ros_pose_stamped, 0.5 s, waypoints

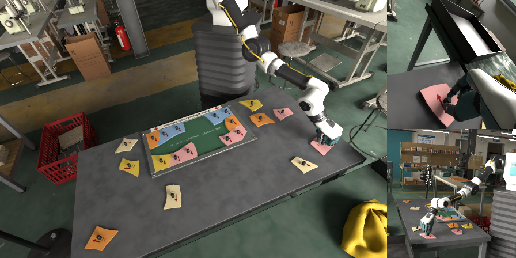R 601 -434 24, 0 1 -100, 100 -9 0, 3, tips 15 33 125, 16 58 126, 6 43 74, -10 40 66, -21 39 59. Base. Camera 465 -1136 737, -42 55 -72, 86 49 -13
pose: {position: {x: 0.6007, y: -0.4342, z: 0.0235}, orientation: {x: -0.737, y: -0.676, z: -0.002, w: 0.002}}
gripper: {position: 0.0027}
thumb: {thumb_x: 0.0149, thumb_y: 0.0333, thumb_z: 0.1245}
index: {index_x: 0.0160, index_y: 0.0585, index_z: 0.1260}
middle: {middle_x: 0.0064, middle_y: 0.0435, middle_z: 0.0741}
ring: {ring_x: -0.0097, ring_y: 0.0399, ring_z: 0.0659}
little: {little_x: -0.0213, little_y: 0.0393, little_z: 0.0594}
base: {forward: 0.0000, left: 0.0000, turn_left: 0.000}

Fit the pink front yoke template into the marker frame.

pose: {position: {x: 0.6010, y: -0.4335, z: 0.0537}, orientation: {x: -0.737, y: -0.676, z: -0.002, w: 0.002}}
gripper: {position: 0.0004}
thumb: {thumb_x: 0.0158, thumb_y: 0.0407, thumb_z: 0.1226}
index: {index_x: 0.0168, index_y: 0.0502, index_z: 0.1239}
middle: {middle_x: 0.0065, middle_y: 0.0436, middle_z: 0.0698}
ring: {ring_x: -0.0096, ring_y: 0.0399, ring_z: 0.0615}
little: {little_x: -0.0203, little_y: 0.0393, little_z: 0.0561}
base: {forward: 0.0001, left: 0.0001, turn_left: 0.000}
